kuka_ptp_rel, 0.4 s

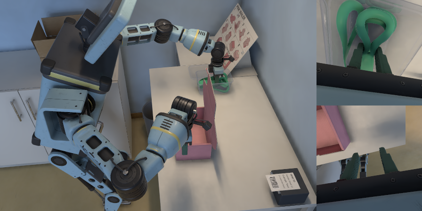R joints 108 52 -77 116 91 -99 59, 446 -238 231, 1 0 -100, 8 -100 0, 44. L joints 106 34 -107 47 101 -69 19, 636 377 51, 1 -1 -100, 11 -99 1, 26. Torso joints 439. Base. Camera 429 -1000 1172, -7 72 -69, 100 4 -5

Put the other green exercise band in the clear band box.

R: PTP_REL {A1 0.00, A2 -0.03, A3 -0.01, A4 -0.05, A5 -0.01, A6 0.00, A7 -0.03}
L: PTP_REL {A1 -0.29, A2 -0.30, A3 0.00, A4 -0.70, A5 0.16, A6 0.14, A7 -0.41}
L: GRIP(49.9)
